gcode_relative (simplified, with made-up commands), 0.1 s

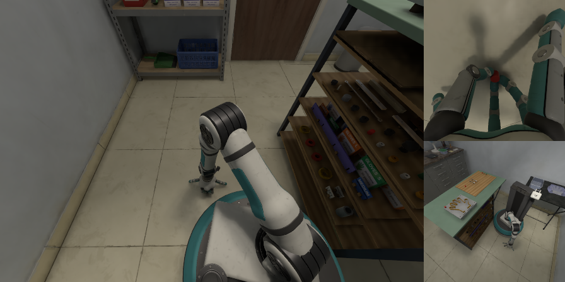R 315 288 17, -9 -1 -100, -99 -14 9, 15, tips 0 -16 147, 109 -35 133, 9 13 147, -9 12 147, -113 -37 129. Base. Head 12 54. Camera 12 202 964, 57 11 -81, 20 -98 0

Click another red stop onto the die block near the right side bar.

G91 G1 X0.0 Y0.0 Z0.0 A0.0 B0.0 C0.0 S0.6
M100 (thumb) 0.0 8.3 -3.6
M100 (index) -0.8 0.2 1.6
M100 (middle) -4.0 -6.0 -2.7
M100 (ring) 1.3 -0.4 -3.6
M100 (little) 2.3 0.9 1.3
